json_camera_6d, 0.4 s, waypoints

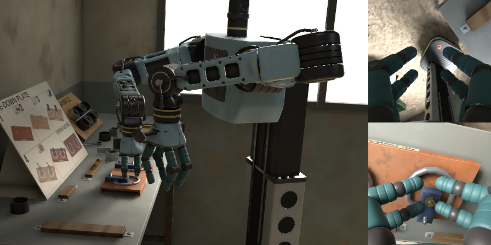R -162 166 1430, -5 97 24, 11 24 -96, 12, tips 19 -14 109, 19 14 109, -19 14 109, -19 -14 109. L -42 125 1048, -4 97 23, -70 -19 69, 33, tips 19 25 131, 19 -25 131, -19 -25 131, -19 25 131. Base. Camera 546, 4 -97 -24
{"right": {"position": [-0.162, 0.166, 1.430], "rotation": [0.993, 0.018, 0.116, 0.109, 0.242, -0.964], "gripper": 0.012, "thumb": [0.019, -0.014, 0.109], "index": [0.019, 0.014, 0.109], "middle": [-0.019, 0.014, 0.109], "ring": [-0.019, -0.014, 0.109]}, "left": {"position": [-0.042, 0.125, 1.048], "rotation": [-0.715, 0.138, -0.685, -0.698, -0.193, 0.689], "gripper": 0.033, "thumb": [0.019, 0.025, 0.131], "index": [0.019, -0.025, 0.131], "middle": [-0.019, -0.025, 0.131], "ring": [-0.019, 0.025, 0.131]}, "base": [0.000, 0.000, 0.000]}

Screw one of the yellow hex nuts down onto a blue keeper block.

{"right": {"position": [-0.174, 0.162, 1.445], "rotation": [0.330, -0.210, 0.920, 0.943, 0.120, -0.311], "gripper": 0.012, "thumb": [0.019, -0.014, 0.109], "index": [0.019, 0.014, 0.109], "middle": [-0.019, 0.014, 0.109], "ring": [-0.019, -0.014, 0.109]}, "left": {"position": [-0.042, 0.125, 1.047], "rotation": [-0.715, 0.138, -0.686, -0.698, -0.193, 0.690], "gripper": 0.033, "thumb": [0.019, 0.024, 0.131], "index": [0.019, -0.025, 0.131], "middle": [-0.019, -0.026, 0.131], "ring": [-0.019, 0.025, 0.131]}, "base": [0.000, 0.000, 0.000]}
